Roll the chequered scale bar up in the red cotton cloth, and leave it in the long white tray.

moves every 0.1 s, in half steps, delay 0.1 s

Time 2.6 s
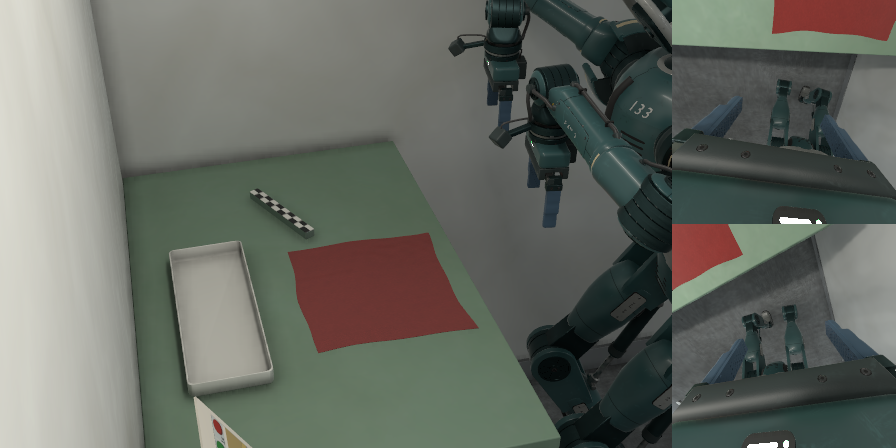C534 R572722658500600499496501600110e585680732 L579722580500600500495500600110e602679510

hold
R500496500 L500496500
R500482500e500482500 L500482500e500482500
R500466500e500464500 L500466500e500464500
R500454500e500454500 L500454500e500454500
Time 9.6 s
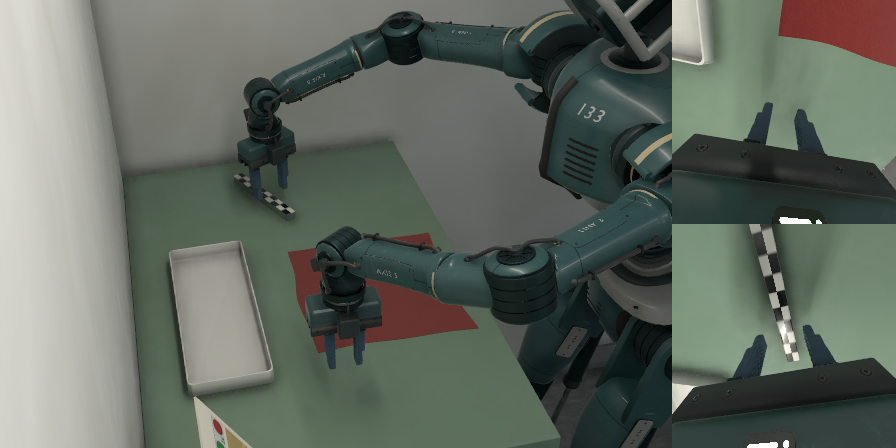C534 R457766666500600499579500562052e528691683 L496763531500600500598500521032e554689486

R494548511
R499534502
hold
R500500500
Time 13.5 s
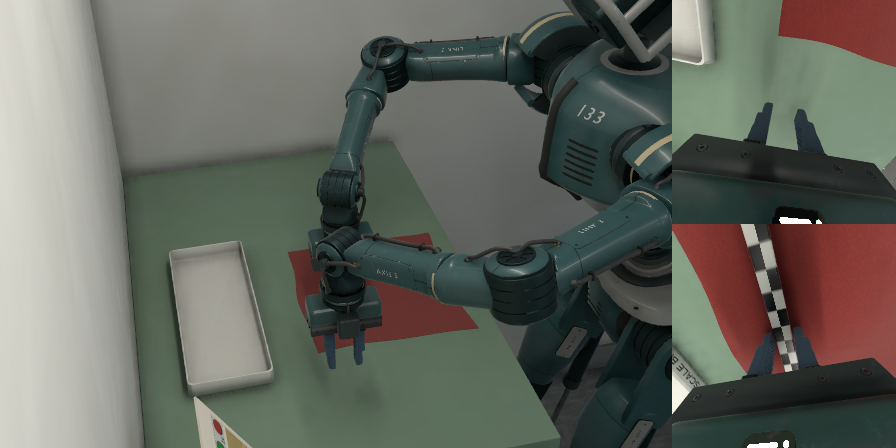C534 R495773591500600500598500521032e518693658 L496763531500600500598500521032e554690486

R499496502 L498500506
R494468506 L488504530
R487442514 L476510557
R465456535 L471512573
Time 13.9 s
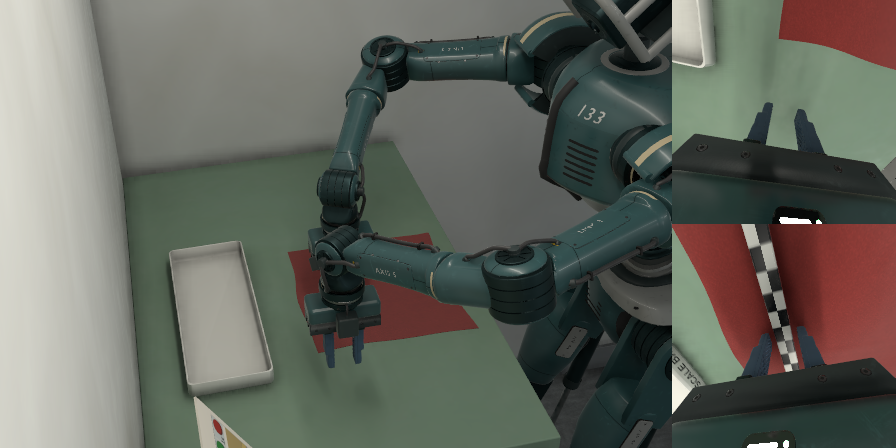C534 R495771592500600501598500521036e518692659 L495764533500600500598500521032e552690488

R445488555500500500497 L471510575500500500500e468508569
R433506568 L471510573e471510573
R430510569 L471510573e474510576
R432512570 L471512573e478514579
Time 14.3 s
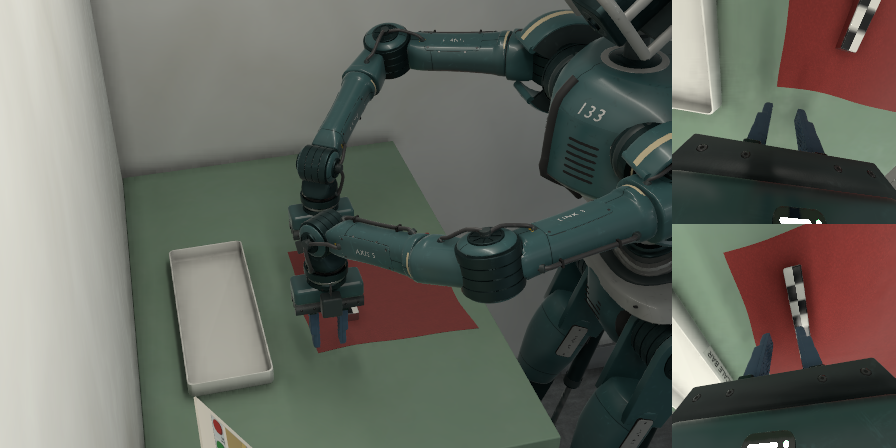C534 R484766602500600500598500521033e519688665 L489766548500600500598500521032e545693503

R436510565 L473510567e483514576
R459504541 L483506543e489508551
R485500514
hold
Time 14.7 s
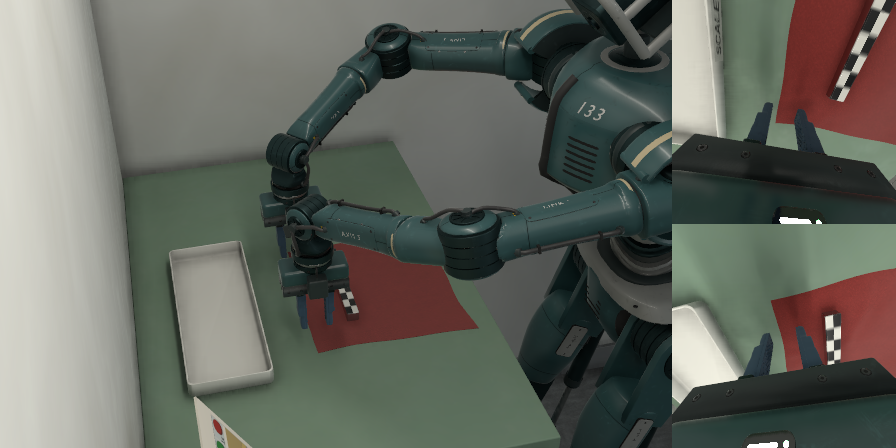C534 R472768615500600500598500521033e520690667 L484768561500600500598500521032e542695517

hold
R497520501 L497522501
R495540503 L497540503
R496544501 L499544502
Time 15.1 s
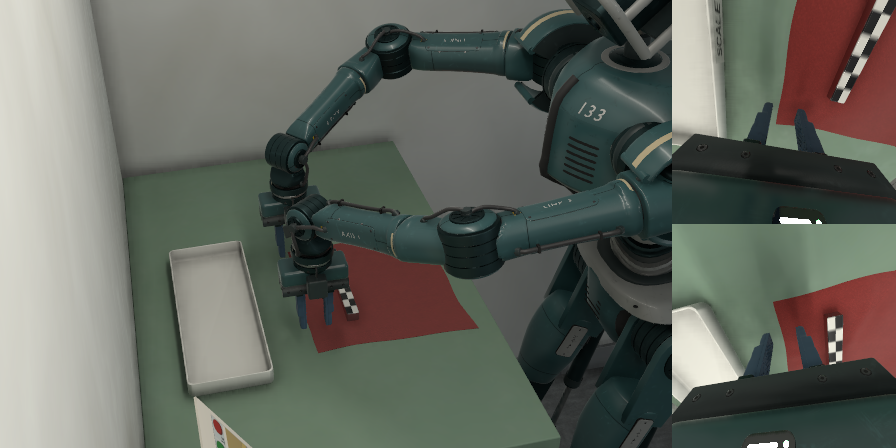C534 R472769615500600500598500521033e520691667 L484769561500600500598500521032e542696518

R498532499 L499532502
R502516501 L500518500
hold
hold
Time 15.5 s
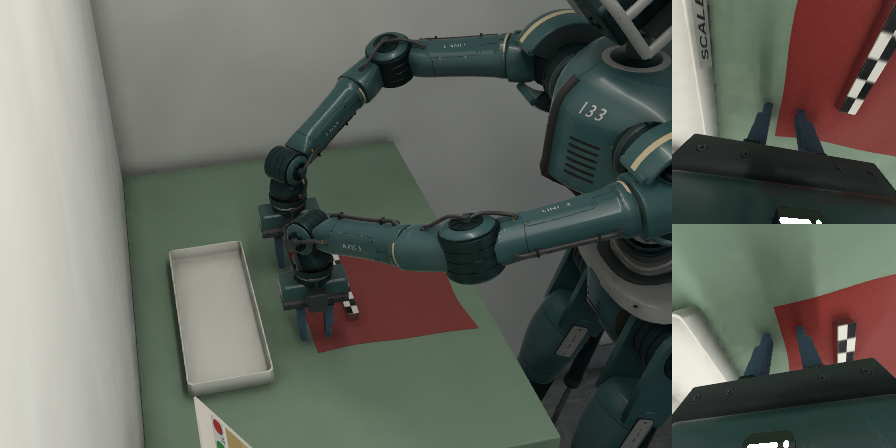C534 R471774615499600500598501521033e520694665 L484776561500600500598500521032e542700520

hold
R502508501
R502506501500500500491 L500506500500500500492
R504506501 L502506501
R508506503500500500487 L506506502500500500484
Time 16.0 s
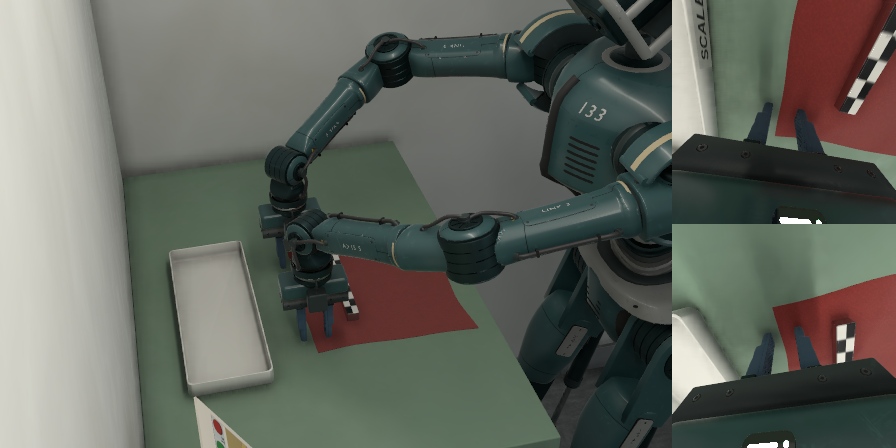C534 R471774615500600500598500521025e520694665 L484776561500600500598500521028e542700520

R508506503 L508506501
R507506504500500500492 L506506500500500500493
R509506503 L508506501
R509506503500500500495 L508506501500500500495
